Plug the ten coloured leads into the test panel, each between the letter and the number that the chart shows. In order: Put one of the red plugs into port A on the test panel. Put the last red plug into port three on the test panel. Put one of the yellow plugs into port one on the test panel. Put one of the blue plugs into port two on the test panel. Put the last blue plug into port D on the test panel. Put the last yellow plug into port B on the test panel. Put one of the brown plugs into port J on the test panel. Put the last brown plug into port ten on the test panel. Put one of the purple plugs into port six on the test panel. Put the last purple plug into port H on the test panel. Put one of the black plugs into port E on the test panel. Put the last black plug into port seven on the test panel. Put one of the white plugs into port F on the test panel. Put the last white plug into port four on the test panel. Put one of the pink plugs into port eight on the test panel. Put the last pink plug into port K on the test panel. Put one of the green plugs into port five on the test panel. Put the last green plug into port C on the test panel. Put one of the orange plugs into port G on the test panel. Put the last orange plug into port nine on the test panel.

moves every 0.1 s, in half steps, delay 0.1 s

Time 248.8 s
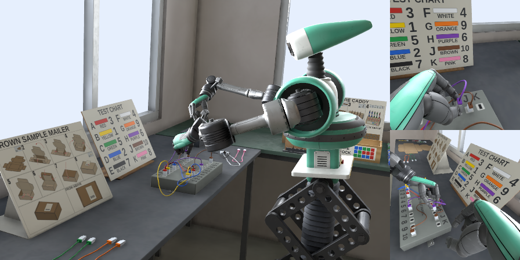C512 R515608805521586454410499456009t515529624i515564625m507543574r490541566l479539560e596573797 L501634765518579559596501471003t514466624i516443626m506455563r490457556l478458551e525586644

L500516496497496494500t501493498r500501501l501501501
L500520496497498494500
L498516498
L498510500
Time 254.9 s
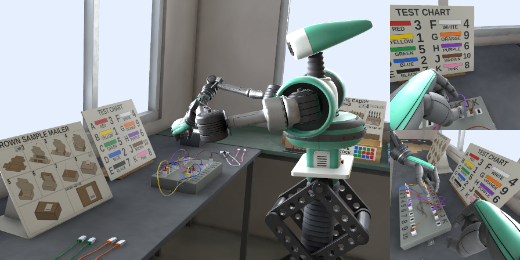C512 R516607806521586454410499457009t515529624i515564625m507543574r490541566l479539560e597573798 L500618762523579557595493470009t515470624i515436625m507457574r490460566l479460559e521578641

B503463461
B503454451
B504446443
B504440438
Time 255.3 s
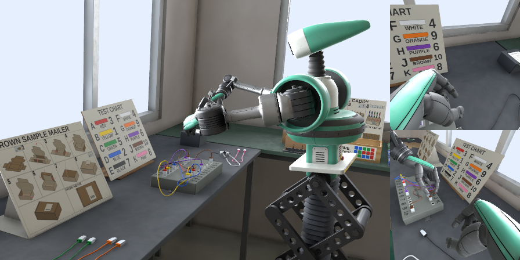C512 R537608834515586452405499468009t515529624i515564625m507543574r490541566l479539560e613573813 L515618792530579554591493459009t515470624i515436625m507457574r490460566l479460559e522578665

B504437434
B503436432
B504437432
B504439436
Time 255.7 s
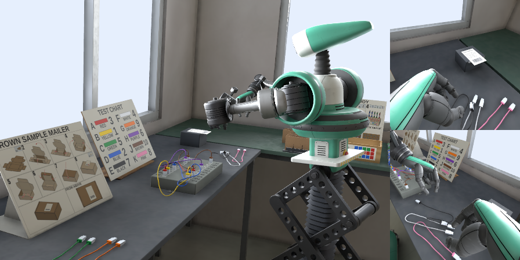C512 R570608867507586450401499484009t515529624i515564625m507543574r490541566l479539560e646573835 L542618829538579548583493445009t515470624i515436625m507457574r490460566l479460559e529578707

B504444441
L499498496 B503452449
B503461458
B503471469
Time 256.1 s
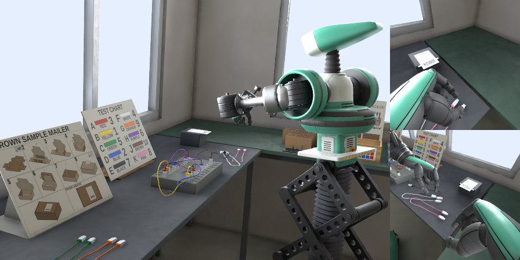C512 R615608896497586449400498502009t515529624i515564625m507543574r490541566l479539560e680573850 L580618864546579540572493431009t515470624i515436625m507457574r490460566l479460559e542578743

B502482481
hold
hold
hold
